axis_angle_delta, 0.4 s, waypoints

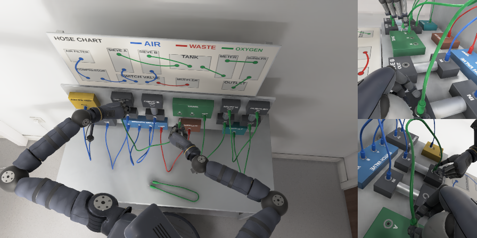R 536 159 332, 90 35 -28, -36 93 0, 1, tips 15 36 124, 16 58 125, 7 45 63, -10 43 56, -22 42 51. L 491 434 357, 70 25 -67, -35 94 -1, 19, tips 15 -23 124, 15 -70 125, 7 -43 71, -10 -40 62, -22 -40 57. Base. Camera 116 -62 1442, 37 20 -91, 46 -89 -1

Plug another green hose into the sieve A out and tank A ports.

right position: 0.0 0.0 0.0; gripper: 0.0; thumb: 0.4 2.8 -1.2; index: 0.6 -3.0 -1.5; middle: 0.0 0.0 0.0; ring: 0.0 0.0 0.0; little: 0.1 -0.1 0.1
left position: -0.3 -0.1 0.8; gripper: 1.9; thumb: 0.0 -0.1 0.0; index: 0.0 0.0 0.0; middle: 0.0 -0.1 0.3; ring: 0.0 0.0 0.3; little: 0.0 0.0 0.2
base: 0.0 0.0 0.0
